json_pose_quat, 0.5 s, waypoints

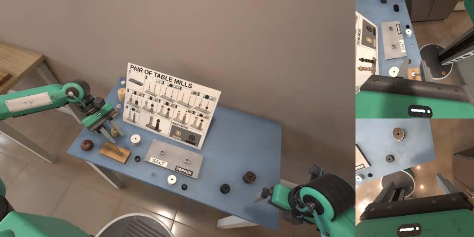R 447 -365 215, 0 0 -100, 0 -100 0, 110. L 427 215 185, -16 -69 -70, -97 22 0, 30. Base. Camera 242 -109 806, 50 21 -84, 45 -89 4
{"right": {"position": [0.447, -0.365, 0.215], "rotation": [0.001, -1.000, 0.000, 0.001], "gripper": 0.110}, "left": {"position": [0.427, 0.215, 0.185], "rotation": [0.300, 0.574, -0.723, 0.242], "gripper": 0.030}, "base": [0.000, 0.000, 0.000]}

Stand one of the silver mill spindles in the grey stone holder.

{"right": {"position": [0.448, -0.365, 0.215]}, "left": {"position": [0.430, 0.331, 0.054], "rotation": [0.333, 0.462, -0.799, 0.195]}}
